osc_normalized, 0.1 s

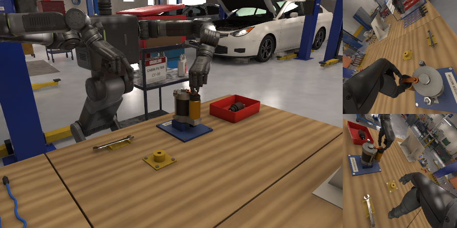R 402 -245 1082, 0 0 -100, 87 50 0, 92, tips 15 -7 124, 24 100 125, 6 100 125, -10 40 66, -22 39 59. L 530 41 999, -1 0 -100, -28 96 0, 12, tips 15 -29 124, 15 -66 125, 6 -44 71, -10 -41 62, -22 -40 57. Base. Camera 1147 -740 1312, -64 66 -39, 72 69 -2

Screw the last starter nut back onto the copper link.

[0.000, 0.000, 0.000, 0.000, 0.000, 0.000, -0.92, 0.000, 0.000, 0.000, 0.000, 0.000, 0.000, 0.000, 0.000, 0.000, 0.000, 0.000, 0.000, 0.000, 0.000, 0.000, 0.000, -0.002, 0.003, 0.002, 0.004, 0.207, 0.77, 0.000, 0.000, 0.000, 0.000, 0.000, 0.000, 0.000, 0.000, 0.000, 0.000, 0.000, 0.000, 0.000, 0.000, 0.000, 0.000, 0.000, 0.000]
